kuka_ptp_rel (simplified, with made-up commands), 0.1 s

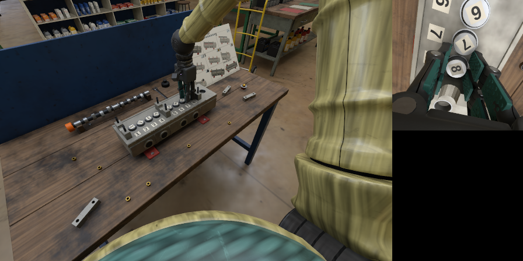R joints 144 18 14 103 -31 -50 94, 737 -239 120, -3 -1 -100, 94 35 -3, 29. Torso joints 583. Base. Camera 124 -31 571, 63 -26 -73, -38 -92 0

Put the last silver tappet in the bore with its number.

PTP_REL {A1 -0.05, A2 0.02, A3 -0.04, A4 -0.06, A5 -0.05, A6 0.10, A7 -0.05}
GRIP(43.9)
